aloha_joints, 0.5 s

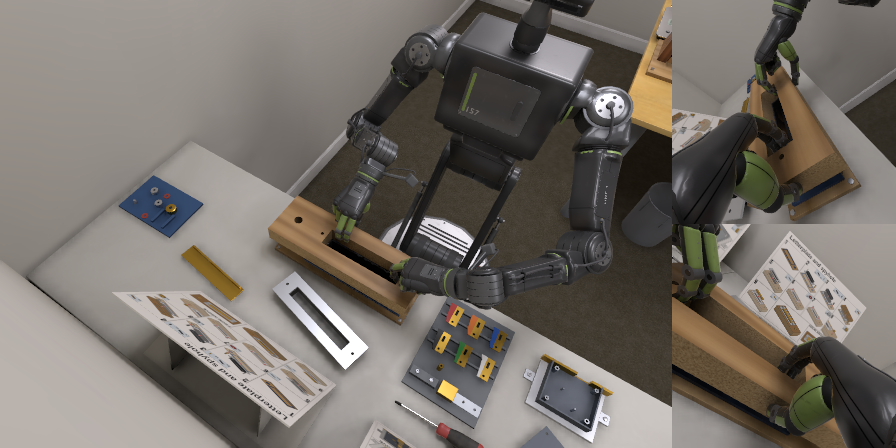R joints 11 24 -23 129 -1 -81 33, 472 -177 97, 31 -1 -95, 95 -1 31, 36, tips 15 21 124, 23 72 125, 6 72 126, -10 43 56, -22 41 51. L joints 55 22 -48 76 89 -75 -54, 519 22 99, 0 -19 -98, 2 98 -19, 43, tips 15 -18 124, 24 -76 125, 6 -76 125, -10 -43 56, -22 -42 51. Torso joints 468. Base. Camera 1004 94 1007, -49 -28 -83, -54 84 3
[0.955, 0.380, -0.842, 1.332, 1.553, -1.301, -0.950, 0.45, 0.015, -0.018, 0.124, 0.024, -0.076, 0.125, 0.006, -0.076, 0.125, -0.010, -0.043, 0.056, -0.022, -0.042, 0.051, 0.197, 0.416, -0.393, 2.260, -0.011, -1.418, 0.569, 0.38, 0.015, 0.021, 0.124, 0.023, 0.072, 0.125, 0.006, 0.072, 0.126, -0.010, 0.043, 0.056, -0.022, 0.041, 0.051, 0.468, 0.000, 0.000, 0.000]

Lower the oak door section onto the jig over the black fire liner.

[0.937, 0.380, -0.839, 1.325, 1.556, -1.291, -0.972, 0.30, 0.019, -0.059, 0.110, 0.022, -0.053, 0.120, 0.005, -0.055, 0.118, -0.010, -0.042, 0.056, -0.021, -0.042, 0.051, 0.171, 0.417, -0.396, 2.257, -0.035, -1.382, 0.579, 0.23, 0.020, 0.060, 0.109, 0.022, 0.053, 0.120, 0.005, 0.052, 0.117, -0.010, 0.043, 0.056, -0.021, 0.041, 0.052, 0.468, 0.000, 0.000, 0.000]
